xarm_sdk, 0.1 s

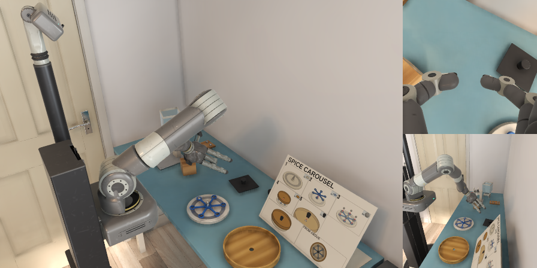R 579 263 108, 65 14 -75, 35 -93 13, 32, tips 0 -29 158, 30 123 159, 0 26 160, -30 125 157. Camera -187 -1024 1073, 44 76 -47, 85 -52 -5
arm.set_servo_cartesian([578.5, 263.2, 107.9, 169.8, -40.4, 27.5])
arm.set_gripper_position(178)
arm.move_thumb(0.0, -28.9, 158.2)
arm.move_index(30.3, 122.6, 159.0)
arm.move_middle(0.0, 26.3, 160.4)
arm.move_ring(-30.3, 124.6, 157.1)

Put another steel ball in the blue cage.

arm.set_servo_cartesian([608.9, 307.7, 108.9, 170.9, -42.2, 33.8])
arm.move_thumb(0.0, -28.4, 158.2)
arm.move_index(30.3, 124.6, 157.0)
arm.move_middle(0.0, 27.0, 160.3)
arm.move_ring(-30.3, 124.6, 157.4)
